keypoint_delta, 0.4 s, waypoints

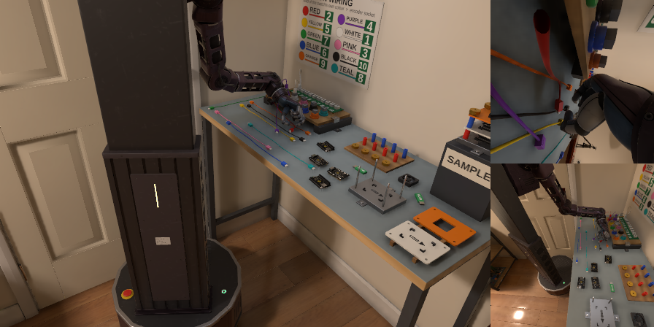R 184 619 1261, -7 64 -76, 100 0 -8, 11, tips 14 23 90, 14 57 92, 5 37 63, -8 34 56, -18 33 50. Base. Camera 1446, 0 53 85, 100 -1 0

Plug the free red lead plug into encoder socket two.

R497505499502499498503499499t500499500i500500500m500500500r500500500l501500500 B500500500
